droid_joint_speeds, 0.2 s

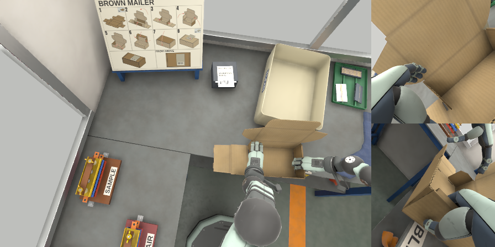R joints 106 37 43 83 15 -38 -111, 522 -161 847, 0 6 -100, 6 100 6, 5, tips 12 39 102, 17 54 105, 4 59 104, -10 60 102. L joints 137 -9 21 119 14 31 26, 512 41 912, 17 -25 -95, -99 -4 -16, 81, tips 13 28 92, 18 -107 92, 3 -107 94, -11 -108 90. Torso joints 709. Base. Camera 304 302 1827, 32 6 -94, 17 -98 0

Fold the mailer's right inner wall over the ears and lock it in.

[0.00, 0.00, 0.00, 0.00, 0.00, 0.00, 0.00, 1.00, 0.000, 0.000, 0.000, 0.000, 0.000, 0.000, 0.000, 0.000, 0.000, 0.000, 0.000, 0.000, -0.15, -0.03, -0.03, -0.01, 0.00, 0.17, 0.04, 0.00, 0.000, 0.000, 0.000, 0.000, 0.000, 0.000, 0.000, 0.000, 0.000, 0.000, 0.000, 0.000, 0.000, 0.000, 0.000, 0.00]
